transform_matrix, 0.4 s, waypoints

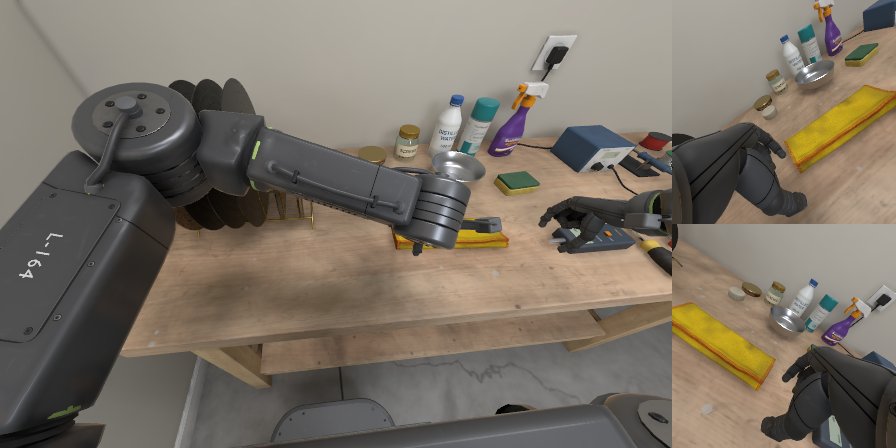R 377 -457 103, 2 17 -98, 100 -8 0, 32, tips 12 9 104, 12 69 105, 6 37 63, -9 34 55, -18 32 50. L 397 -183 104, -1 -18 -98, -100 8 -1, 31, tips 12 -9 104, 12 -69 105, 5 -37 62, -8 -34 55, -18 -33 50. Camera 130 -10 464, 66 -6 -75, -10 -100 0
right matrix: 0.082 0.996 0.017 0.377 0.981 -0.084 0.174 -0.457 0.175 0.003 -0.985 0.103; gripper: 0.032; thumb: 0.012 0.009 0.104; index: 0.012 0.069 0.105; middle: 0.006 0.037 0.063; ring: -0.009 0.034 0.055; little: -0.018 0.032 0.050
left matrix: -0.079 -0.997 -0.008 0.397 -0.981 0.079 -0.179 -0.183 0.179 -0.006 -0.984 0.104; gripper: 0.031; thumb: 0.012 -0.009 0.104; index: 0.012 -0.069 0.105; middle: 0.005 -0.037 0.062; ring: -0.008 -0.034 0.055; little: -0.018 -0.033 0.050

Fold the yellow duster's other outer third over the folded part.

right matrix: 0.074 0.997 0.015 0.377 0.982 -0.075 0.174 -0.484 0.175 0.002 -0.985 0.138; thumb: 0.012 0.008 0.104; index: 0.012 0.070 0.105; little: -0.017 0.032 0.049
left matrix: -0.078 -0.997 -0.011 0.401 -0.981 0.079 -0.177 -0.172 0.177 -0.003 -0.984 0.138; gripper: 0.032; thumb: 0.012 -0.008 0.104; index: 0.012 -0.070 0.105; middle: 0.005 -0.036 0.062; ring: -0.008 -0.034 0.056
